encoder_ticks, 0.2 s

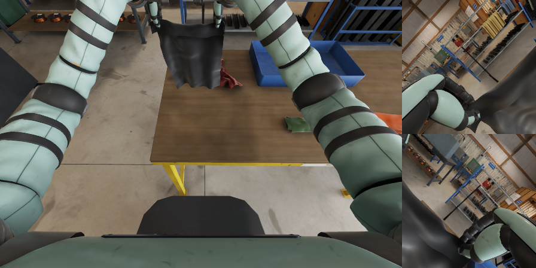R joints 77 21 -28 80 58 -109 77, 641 -50 326, 25 4 -97, 97 2 25, 0, tips 13 32 104, 17 44 105, 4 45 105. L joints 70 30 -22 86 63 -108 70, 642 132 325, 25 -5 -97, -97 3 -25, 1, tips 13 -33 103, 17 -45 104, 4 -47 105. Torso joints 303. Base. Head 0 55. Camera 101 0 556, 51 0 -86, 0 -100 0
2920,2286,1730,2955,2705,810,2923,0,13,32,104,17,44,105,4,45,105,2848,2389,1794,3031,2762,819,2850,1,13,-33,103,17,-45,104,4,-47,105,303,0,0,2048,2048,2673

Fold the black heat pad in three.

2919,2287,1731,2958,2701,817,2923,0,14,46,99,17,36,102,4,41,103,2849,2390,1794,3029,2756,827,2845,0,14,-43,99,17,-38,101,4,-43,103,303,0,0,2048,2048,2673
